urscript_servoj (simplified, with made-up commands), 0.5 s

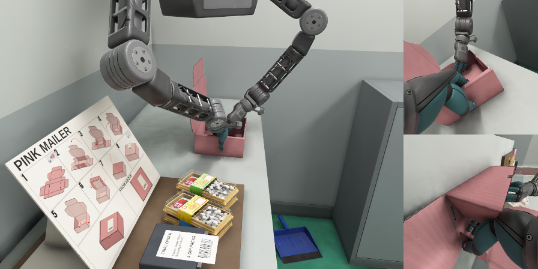R joints -60 25 -12 98 -63 31 -41, 65 -174 827, 81 24 -54, -42 87 -25, 23, tips 18 26 124, 21 65 125, 4 64 126, -12 65 121. L joints -32 34 -76 99 -73 -31 66, -76 -8 834, 5 -11 -99, -51 85 -12, 3, tips 18 -41 122, 26 -58 125, 5 -59 123, -12 -60 121. Torso joints 577. Base. Camera -717 851 1358, 60 -69 -40, -75 -66 1
right: servoj([-1.0452, 0.4414, -0.2169, 1.7107, -1.1049, 0.5415, -0.7167])
right: rq_move(193)
right: set_thumb([0.018, 0.026, 0.124])
right: set_index([0.021, 0.065, 0.125])
right: set_middle([0.004, 0.064, 0.126])
right: set_ring([-0.012, 0.065, 0.121])
left: servoj([-0.5623, 0.5984, -1.3326, 1.7277, -1.2740, -0.5367, 1.1528])
left: rq_move(248)
left: set_thumb([0.018, -0.041, 0.122])
left: set_index([0.026, -0.058, 0.125])
left: set_middle([0.005, -0.059, 0.123])
left: set_ring([-0.012, -0.060, 0.121])
set_torso([0.577])
set_base([0.000, 0.000, 0.0000])

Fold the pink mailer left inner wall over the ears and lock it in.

right: servoj([-1.0224, 0.4036, -0.1876, 1.6511, -1.0590, 0.6341, -0.7972])
right: rq_move(201)
right: set_thumb([0.016, 0.029, 0.125])
right: set_middle([0.004, 0.064, 0.125])
left: servoj([-0.5552, 0.5871, -1.3294, 1.6939, -1.2755, -0.5307, 1.1624])
left: rq_move(254)
left: set_thumb([0.020, -0.070, 0.105])
left: set_index([0.020, -0.038, 0.116])
left: set_middle([0.005, -0.052, 0.121])
left: set_ring([-0.012, -0.056, 0.120])
set_torso([0.575])
set_base([0.000, 0.000, -0.0003])
